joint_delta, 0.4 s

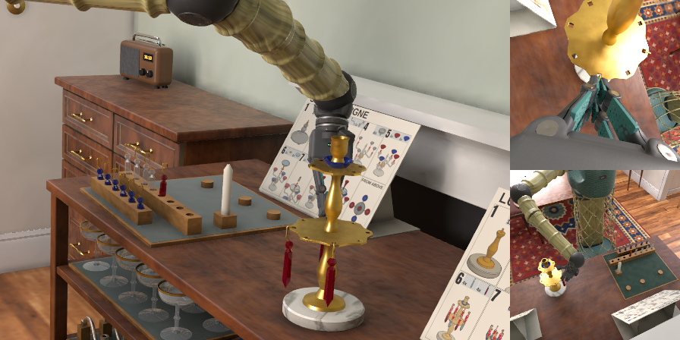R joints 94 47 61 80 86 87 153, 791 -473 173, -21 -37 -91, -87 49 1, 2. Torso joints 847. Base. Camera -111 -1728 657, 49 83 -26, 87 -49 7

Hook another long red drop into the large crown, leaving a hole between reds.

R500500500501498498502520 B500500500
